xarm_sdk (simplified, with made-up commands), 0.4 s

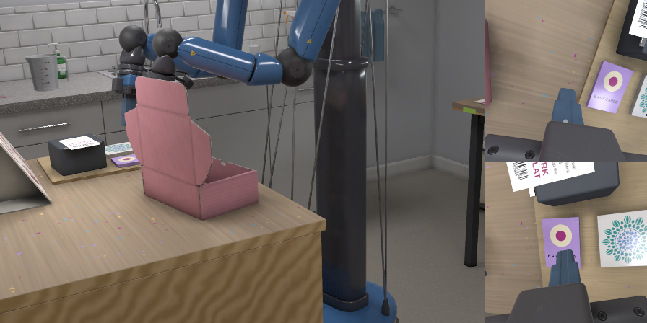R 513 -182 114, 26 13 -96, -9 -98 -16, 0. L 528 -36 114, 23 -16 -96, -9 -98 15, 0. Base. Camera 1306 1354 484, -58 -76 -28, -78 62 -5
right.set_servo_cartesian([513.3, -181.7, 114.1, -170.4, -14.1, -7.7])
right.set_gripper_position(0)
left.set_servo_cartesian([528.2, -36.5, 113.7, 171.3, -14.0, -3.2])
left.set_gripper_position(0)
base.move(0.0, 0.0, 0.0)

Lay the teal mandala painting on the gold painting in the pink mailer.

right.set_servo_cartesian([498.5, -280.5, 113.5, -171.0, -13.8, -9.4])
left.set_servo_cartesian([518.2, -134.4, 113.7, 171.0, -14.0, -5.3])
base.move(0.1, 0.1, 0.0)
